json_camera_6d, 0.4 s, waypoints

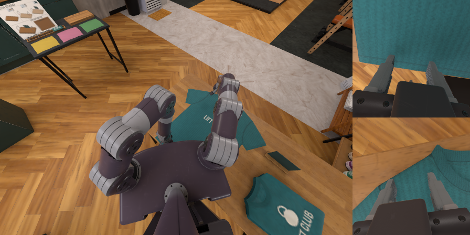R 367 -204 1030, 19 26 95, 71 63 -32, 59. L -67 186 831, 0 46 89, 71 63 -32, 60. Base. Camera 862, 0 -45 -89
{"right": {"position": [0.367, -0.204, 1.030], "rotation": [0.676, -0.734, 0.063, 0.711, 0.628, -0.317], "gripper": 0.059}, "left": {"position": [-0.067, 0.186, 0.831], "rotation": [0.704, -0.630, 0.328, 0.711, 0.626, -0.322], "gripper": 0.060}, "base": [0.000, 0.000, 0.000]}

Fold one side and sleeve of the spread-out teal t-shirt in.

{"right": {"position": [0.368, -0.200, 1.045], "rotation": [0.677, -0.734, 0.062, 0.711, 0.628, -0.316], "gripper": 0.059}, "left": {"position": [-0.068, 0.196, 0.849], "rotation": [0.704, -0.630, 0.328, 0.710, 0.626, -0.322], "gripper": 0.060}, "base": [0.000, 0.000, 0.000]}
